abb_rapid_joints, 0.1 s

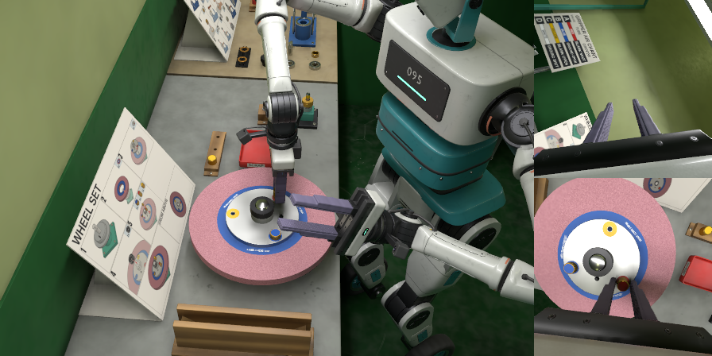R joints 115 15 -124 99 -67 63 93, 437 -63 127, 0 -1 -100, -39 -92 1, 34. L joints 49 61 -76 127 -64 -58 17, 549 183 362, 87 -23 43, -45 -4 89, 45. Torso joints 375. Base. Camera 881 729 1102, -32 -62 -71, -89 46 1
T_ROB_R: MoveAbsJ [115.3,15.5,-123.7,98.8,-67.4,62.7,93.3], vmax, fine, tool0;
T_ROB_R: g_MoveTo 33.8;
T_ROB_L: MoveAbsJ [49.4,60.9,-75.9,126.5,-63.6,-58.0,16.9], vmax, fine, tool0;
T_ROB_L: g_MoveTo 45.1;
Set_torso [374.5];
Set_base [0.0,0.0,0.0];

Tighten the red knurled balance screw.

T_ROB_R: MoveAbsJ [112.7,17.1,-120.6,99.0,-70.7,65.1,67.1], vmax, fine, tool0;
T_ROB_R: g_MoveTo 38.8;
T_ROB_L: MoveAbsJ [49.3,60.9,-75.9,126.5,-63.7,-58.1,17.0], vmax, fine, tool0;
Set_base [0.1,0.0,0.0];
